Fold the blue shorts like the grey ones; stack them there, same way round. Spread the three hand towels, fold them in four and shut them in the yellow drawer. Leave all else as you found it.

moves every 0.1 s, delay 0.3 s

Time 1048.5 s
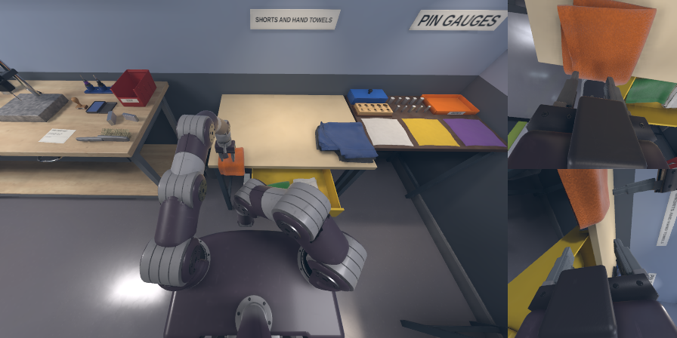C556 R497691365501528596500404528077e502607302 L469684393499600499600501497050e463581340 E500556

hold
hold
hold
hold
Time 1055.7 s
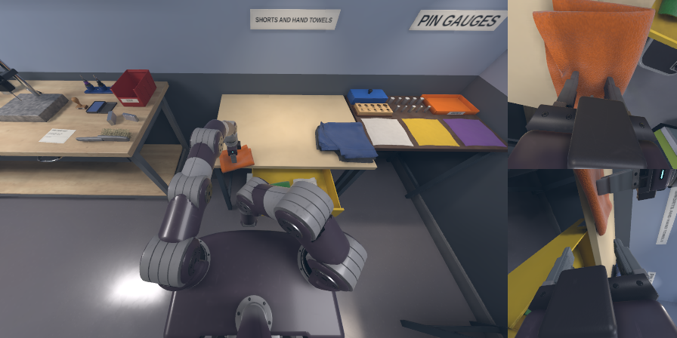C556 R499691365501527596500404527077e504607303 L475692401500600501509501400050e466596343 E500556

hold
hold
hold
hold
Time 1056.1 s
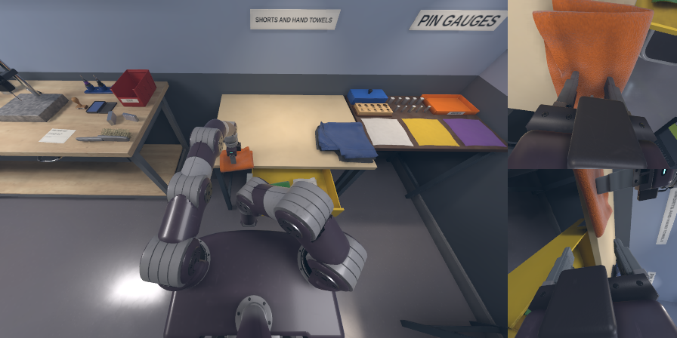C556 R499691365501527596500404527077e504607303 L475692400500600500499500400050e467595343 E500556

L500489499
L499477498
L493469495500497500500
R500500499500499500500 L484467491500494500500
R498500500 L471470485500491501500
R496500500500499500500 L462476480499490501500
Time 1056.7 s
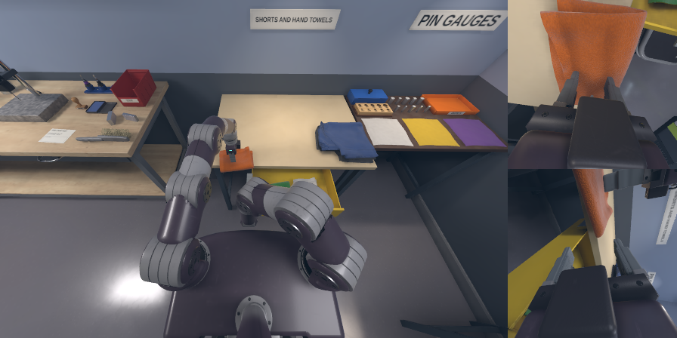C556 R499691365501527596500404527077e504607303 L474686399500600500500500400050e466591342 E500556

R495500500500498500500 L460484478499491500500
R495500500500497500500 L461490476500492500500
R494500501500497500500 L462494474500492500500
R492501501500497500497 L462495472499492501497
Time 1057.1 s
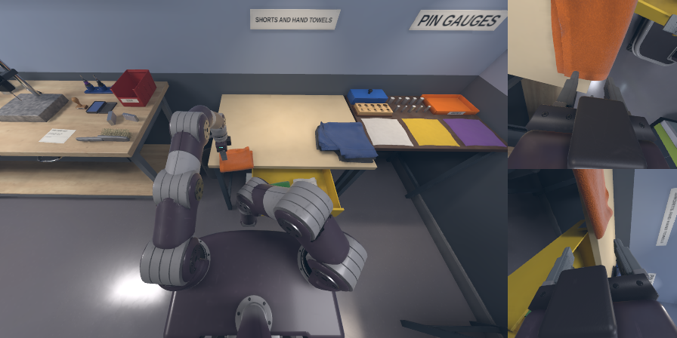C556 R498691365500527596500404527077e504607303 L462675394500600500512500401050e460577339 E500556

R491501501500497500500 L462496470499492501500
R490501501500497500500 L463497468499492501500
R490501502500497500500 L465497466500492500500
R490501502 L466497465500493500500
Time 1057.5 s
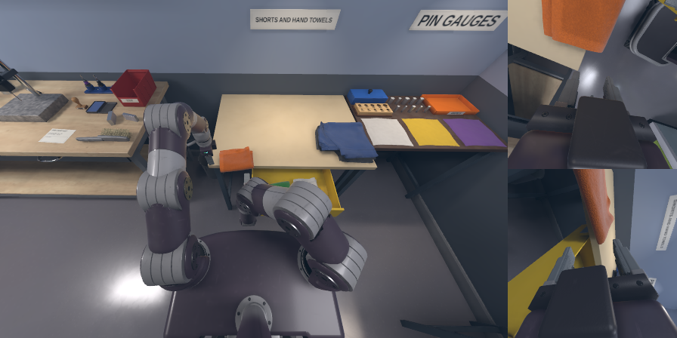C556 R494692366495528596499404528074e504608303 L446673383500600500523500403047e451567334 E500556

R490501503500497500500 L468498465499493501500
R491502503500497500500 L470499464499493501496
R492502505500497500500 L473500463499493501500
R492502507500497500500 L475501461500493500500
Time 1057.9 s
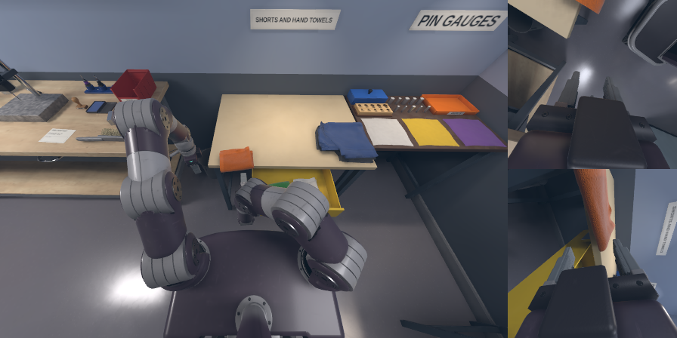C556 R490693367492527596498404527074e503609303 L431672369500600501534501406047e442560327 E500556

R492502509500497501500 L476503460500493500500
R493503510500497500500 L478504460499494501497
R494502509 L482504465499495501500
R496502507500498500500 L488503473500496501500
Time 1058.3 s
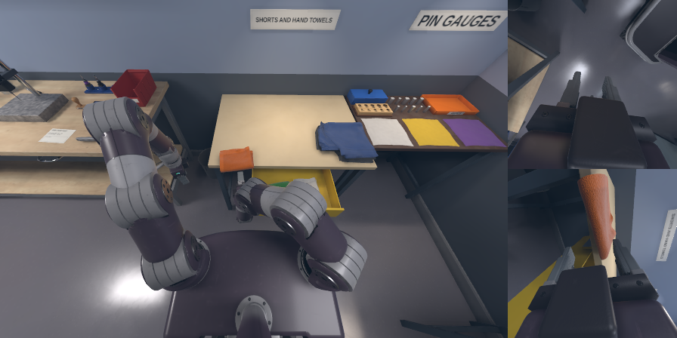C556 R486694370488527595496404527074e503610305 L420673354501600501543500410043e434556321 E500556

L494501484
R500499501
L501499499499500500500
hold
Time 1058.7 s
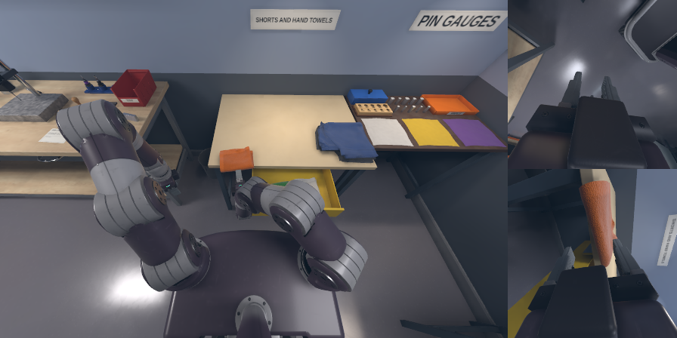C556 R484695374485527595495404527074e504612307 L413674341500600501549501413040e428554315 E500556

hold
R500498507500500500496
R498497516500500501494
R497497525
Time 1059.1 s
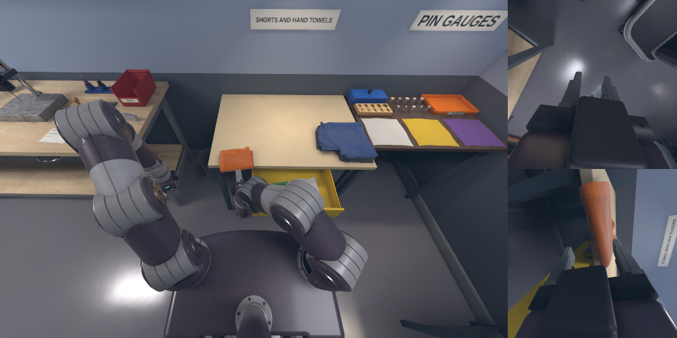C556 R484695374485528595495404527074e504612307 L413674341500600500549500413040e428554315 E500556

R496496529500500500496
R496496527
R497496521500500500488
R499496512
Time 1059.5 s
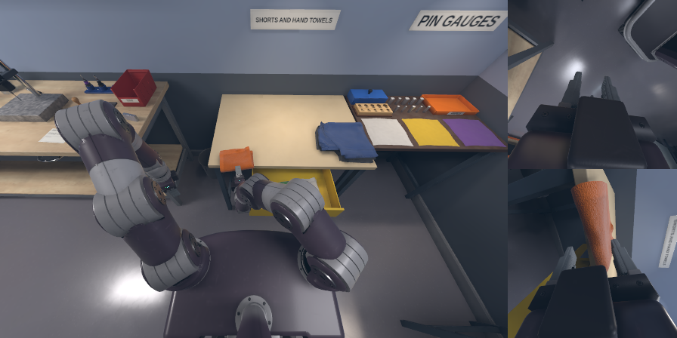C556 R482695382485527595496404527064e505613310 L413674341500600500549500413040e428554315 E500556

R500495504500500500486
R501496499
R501497497500499500486
R501498496
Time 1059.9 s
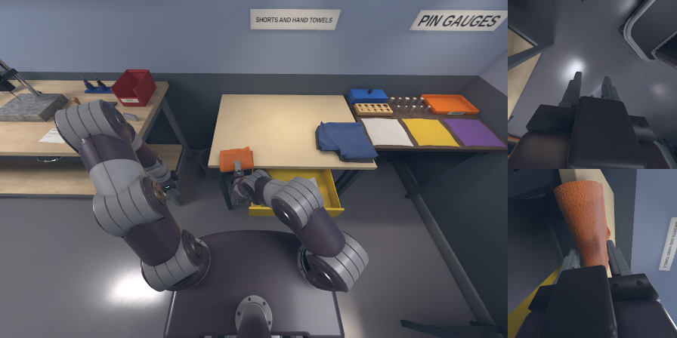C556 R481693390485528595496404527039e507614314 L413674341500600500549500413040e428554314 E500556

R501500496500500500490
R501501497500500500490
R501502497500500500492
R501501498500500500492
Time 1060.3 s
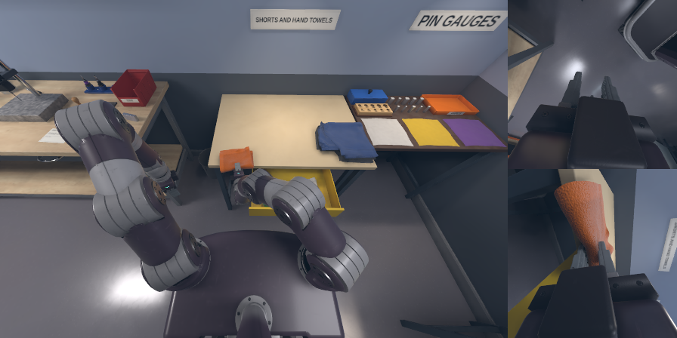C556 R481693389484528595496404527015e507613314 L413674341500600500549500413040e428554315 E500556

R501500499500500500494
R501499499500500501494
R501499499500500501495
R501499499500500500495
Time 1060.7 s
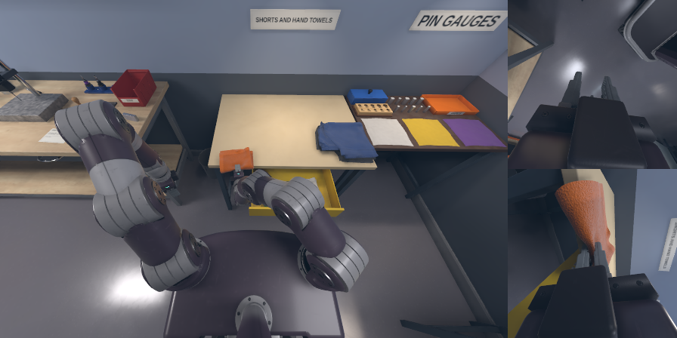C556 R481693389484528595495404527012e507613314 L413674341500600500549500413040e428554315 E500556

R501500499500500500495
hold
hold
R501499499
hold
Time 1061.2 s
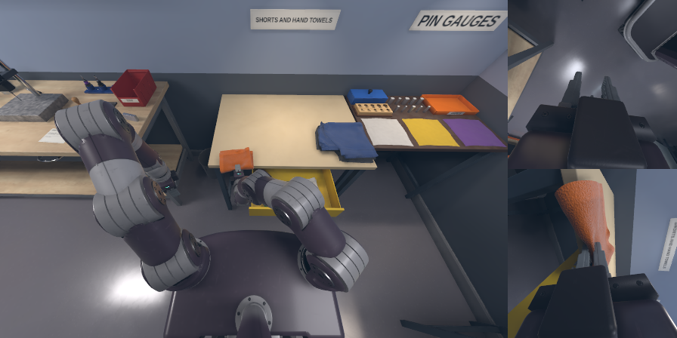C556 R481693389484527595496404527010e507613314 L413674341500600500549500413040e428554315 E500556

hold
R501494499
R501487500499500500500
R500481501498501499500
R500476502497501499500
R499474503497499499500
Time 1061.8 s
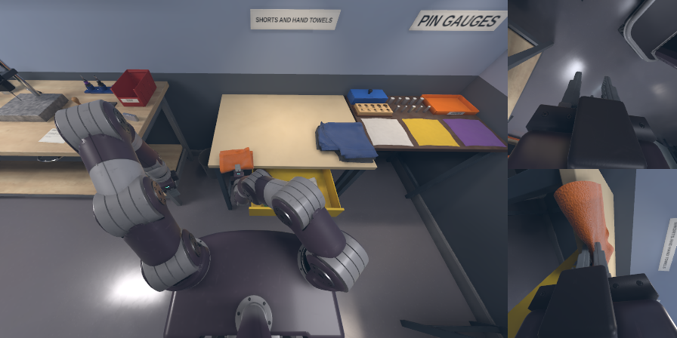C556 R481692388484528595496404527010e507613314 L413674341500600500549500413040e428554315 E500556

R500474504496498500500
R500475505496498500500
R500475506496499499500
R500475505496498499500
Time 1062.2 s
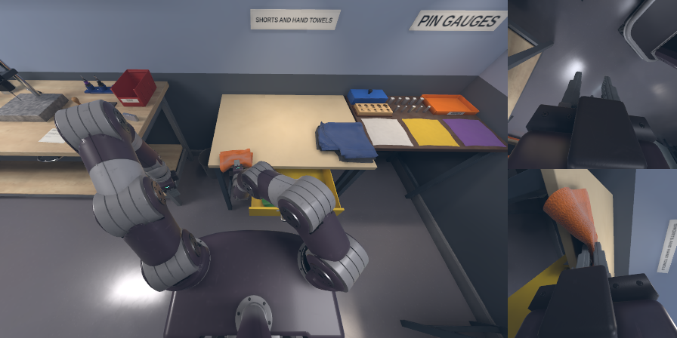C556 R481683390484532593494405531010e508602314 L413674341500600500549500413040e428554315 E500556

R500475503496497499500
R501475502496496499500
R501476501496496499500
R501479500496496499500
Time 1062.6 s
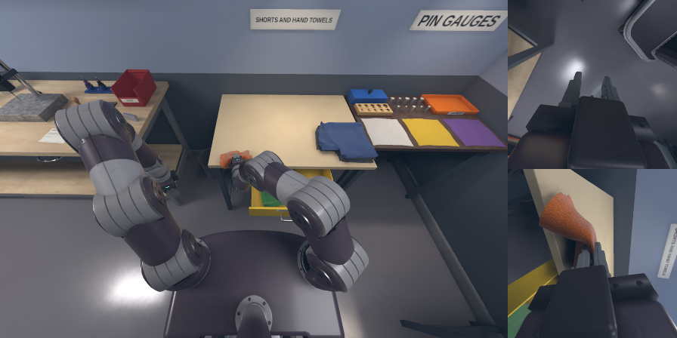C556 R481673392482538591492407537010e510591314 L413674341500600500549500413040e428554315 E500556

R501483500497497499500
R501490500
hold
hold
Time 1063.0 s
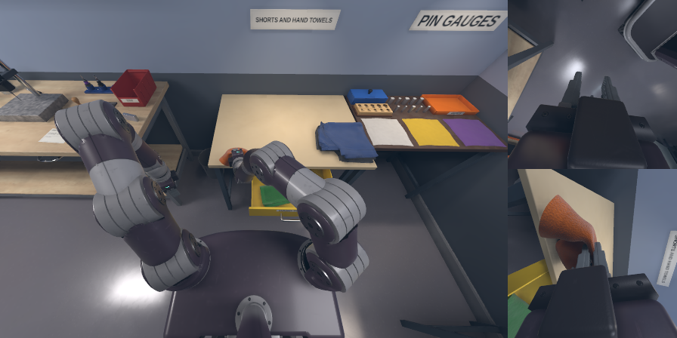C556 R480664393477543587489410542010e514580313 L413674341500600500549500413040e428554315 E500556

hold
hold
hold
hold
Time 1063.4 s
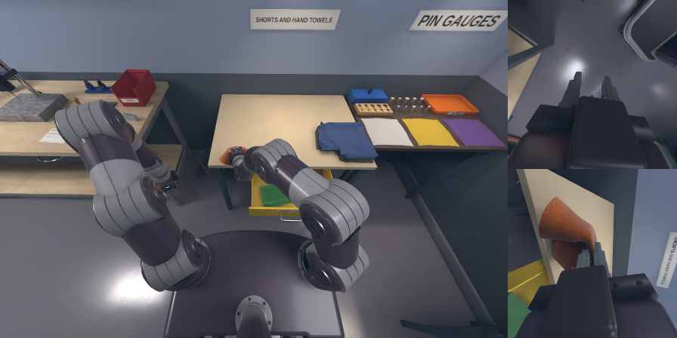C556 R480662393477544587488410542010e515578312 L413674341500600500549500413040e428554315 E500556

hold
hold
hold
hold
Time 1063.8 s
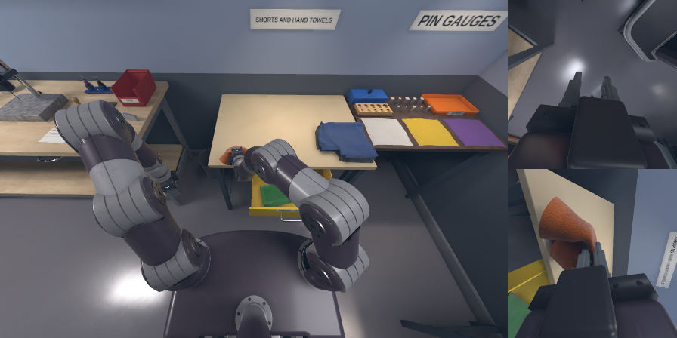C556 R480662393477544587488410542010e515578312 L413674341500600500549500413040e428554315 E500556

hold
hold
hold
R501496497499497500500
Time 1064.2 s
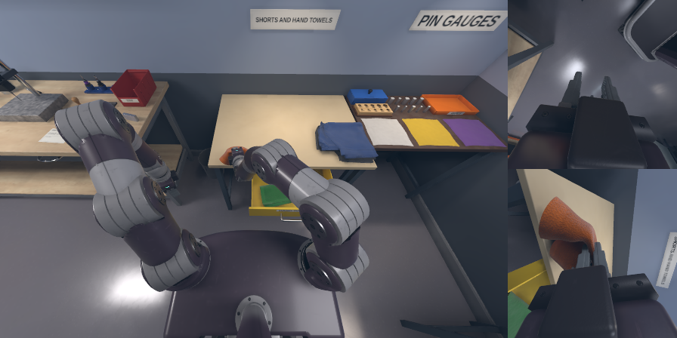C556 R480662393477544587488410542010e515578312 L413674341500600500549500413040e428554315 E500556

R501494495499493500500
R501492492500490500500
R502492490500488500500
R502493489500486500500
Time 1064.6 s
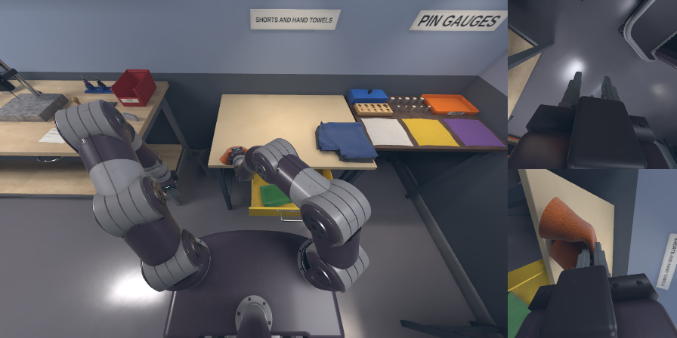C556 R481662392474544586487410542010e516578312 L413674341500600500549500413040e428554315 E500556

R502496488499486500500
R502497488500486500500
R502498487500486500500
R502499487500486500500
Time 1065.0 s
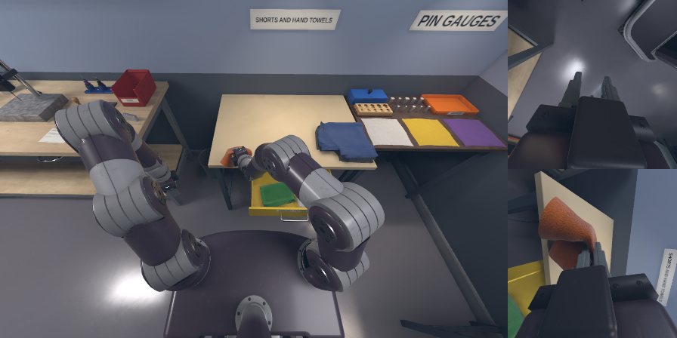C556 R481659388460544580480410539010e521574312 L413674341500600500549500413040e428554315 E500556

R502498486500486500500
R502498486500486500500
R502499486500486500500
R502499486500486500500
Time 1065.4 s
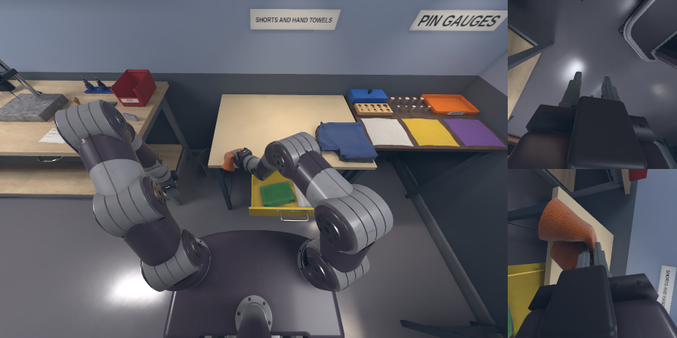C556 R481659383445544570473410535010e527572312 L413674341500600500549500413040e427554315 E500556

R503499485500486500500
R503499486501486500500
R502499486501486500500
R502500486500486500500
